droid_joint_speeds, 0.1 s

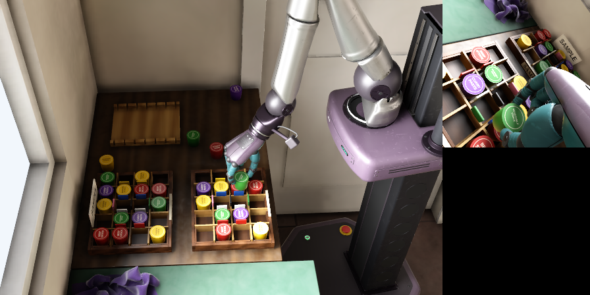R joints 16 32 12 139 -17 -26 -7, 407 27 107, 1 -1 -100, 96 29 0, 22, tips 15 21 124, 15 72 125, 7 44 67, -10 42 59, -22 40 54. Torso joints 764. Base. Camera 687 1018 1287, -15 -68 -72, -98 22 0

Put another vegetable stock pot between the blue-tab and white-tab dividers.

[0.29, 0.04, 0.24, 0.10, -0.75, -0.03, -0.09, 0.93, 0.000, 0.000, 0.000, 0.000, 0.000, 0.000, 0.000, 0.000, 0.000, 0.000, 0.000, 0.000, 0.000, 0.000, 0.000, 0.000, 0.000, 0.000, 0.00]
